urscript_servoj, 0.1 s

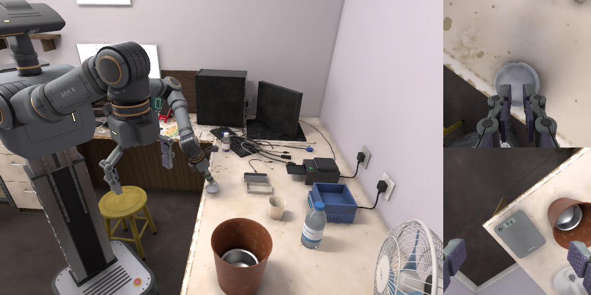R joints 101 -23 15 5 -115 24, 617 22 462, 0 0 -100, 0 100 0, 106. L joints -33 74 118 38 -76 -67, 342 468 73, 9 37 -92, 97 -24 0, 13. Torso joints 740. Camera 1025 -181 786, -59 63 -50, 73 68 0
servoj([1.7630, -0.3944, 0.2546, 0.0805, -2.0021, 0.4226]) # right
rq_move(0) # right
servoj([-0.5781, 1.2985, 2.0640, 0.6608, -1.3195, -1.1752]) # left
rq_move(223) # left
set_torso([0.740])

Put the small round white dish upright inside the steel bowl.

servoj([1.7636, -0.3947, 0.2533, 0.0807, -2.0016, 0.4229]) # right
servoj([-0.6004, 1.3852, 1.9593, 0.8728, -1.1590, -1.2565]) # left
